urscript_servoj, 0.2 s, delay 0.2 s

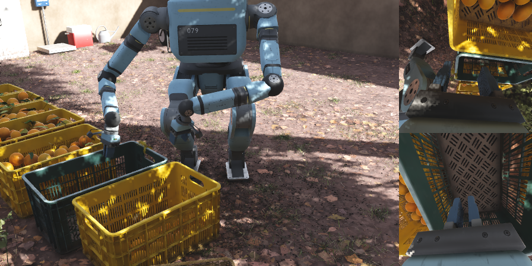R joints -10 43 -17 100 23 -68 -109, 421 -475 339, 22 -16 -96, -73 -69 -5, 14. L joints 51 5 -87 78 70 -70 113, 459 -123 434, -23 -28 -93, 69 -73 5, 56. Torso joints 8. Camera 2185 125 1149, -93 -8 -37, -7 100 -3
servoj([-0.1716, 0.7477, -0.3004, 1.7439, 0.3994, -1.1890, -1.8971]) # right
rq_move(218) # right
servoj([0.8931, 0.0876, -1.5101, 1.3641, 1.2261, -1.2276, 1.9727]) # left
rq_move(102) # left
set_torso([0.008])

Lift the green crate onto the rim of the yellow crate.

servoj([-0.2254, 0.8675, -0.2106, 1.6386, 0.5270, -1.0432, -2.0058]) # right
rq_move(185) # right
servoj([0.8503, 0.0122, -1.5524, 1.3507, 1.1630, -1.2005, 2.0528]) # left
